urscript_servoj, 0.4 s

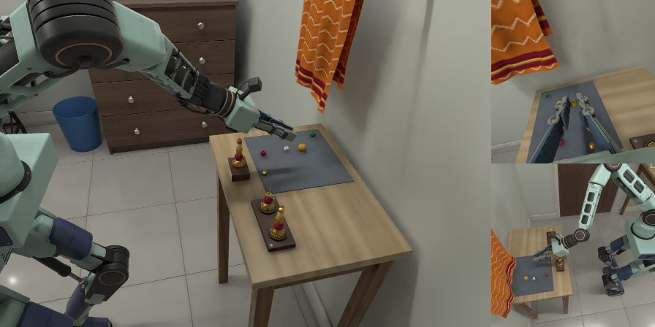R joints 28 53 57 119 36 -49 119, 666 158 129, 84 11 -53, 14 -99 1, 17. Torso joints 301. Base. Camera 441 -561 653, 13 75 -65, 99 -13 5
servoj([0.4891, 0.9183, 1.0000, 2.0719, 0.6202, -0.8626, 2.0813])
rq_move(224)
set_torso([0.301])
set_base([0.000, 0.000, 0.0000])

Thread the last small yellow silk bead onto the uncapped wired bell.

servoj([0.7542, 0.8137, 1.0556, 2.2599, 0.5084, -0.8009, 2.1566])
rq_move(233)
